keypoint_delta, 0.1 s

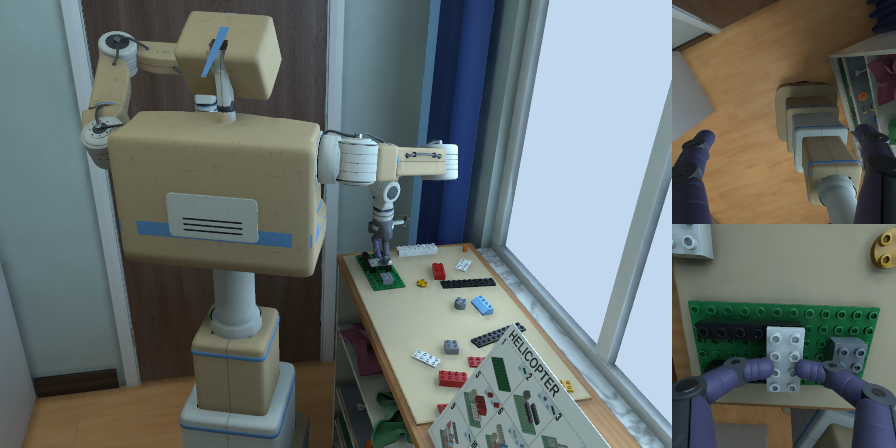R 157 943 1565, 1 100 0, 25 -1 -97, 17, tips 0 -17 130, 0 17 131. L -342 676 1637, 0 100 0, 99 0 -13, 126, tips 0 75 146, 0 -74 147. Base. Camera 1857, 1 46 89, 100 -3 0

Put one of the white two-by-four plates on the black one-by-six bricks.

R500503500503499486496499515t500510493i500485492 L500500500 B500500500
